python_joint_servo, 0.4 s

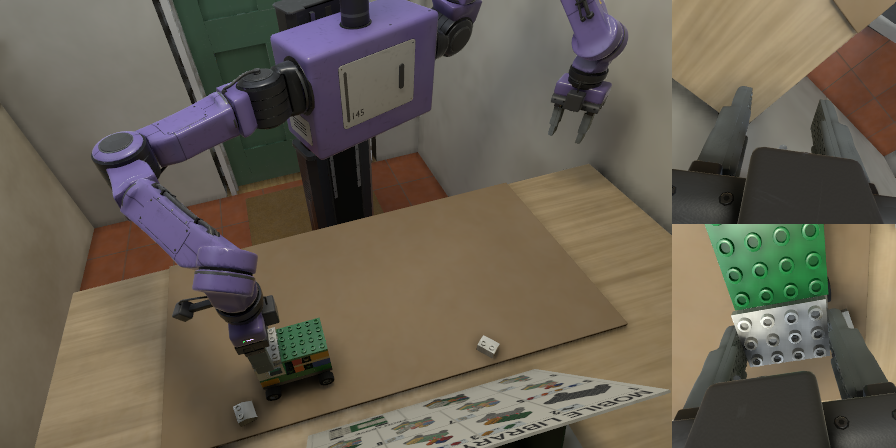R joints 95 89 83 103 -56 -106 -24, 434 -476 118, 0 0 -100, 95 -31 0, 63. L joints 168 6 -12 126 7 -49 -69, 393 331 175, 0 0 -100, -95 -30 0, 48. Torso joints 703. Base. Camera 826 -497 754, -63 31 -71, 53 84 -10
right.servo_j([1.658, 1.550, 1.440, 1.805, -0.986, -1.850, -0.419])
right.gripper.move(0.063)
left.servo_j([2.940, 0.113, -0.217, 2.196, 0.123, -0.848, -1.202])
left.gripper.move(0.048)
torso.move(0.703)
base.move(0.000, 0.000, 0.000)

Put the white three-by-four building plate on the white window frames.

right.servo_j([1.632, 1.524, 1.410, 1.762, -1.006, -1.809, -0.455])
right.gripper.move(0.053)
left.servo_j([2.939, 0.113, -0.218, 2.196, 0.123, -0.848, -1.203])
torso.move(0.702)
base.move(0.000, 0.000, 0.001)
